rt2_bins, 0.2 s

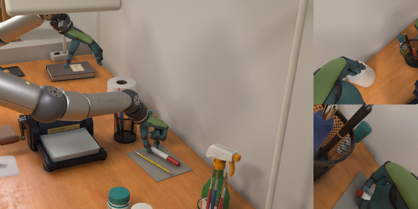R 734 -48 779, 5 -13 -99, 93 37 0, 7, tips 15 30 125, 16 61 127, 6 44 64, -10 42 58, -22 41 53. L 570 226 989, 0 0 -100, -100 0 0, 96, tips 15 12 123, 21 -106 124, 4 -106 125, -13 -107 122, -28 -104 102. Camera 153 -1439 1665, 35 83 -44, 93 -37 5

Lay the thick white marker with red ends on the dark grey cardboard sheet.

0 128 128 141 128 128 128 222 128 125 128 127 133 128 128 128 129 128 128 129 128 128 128 128 128 128 128 128 128 0 128 128 128 128 128 128 128 128 128 128 128 128 128 128 128
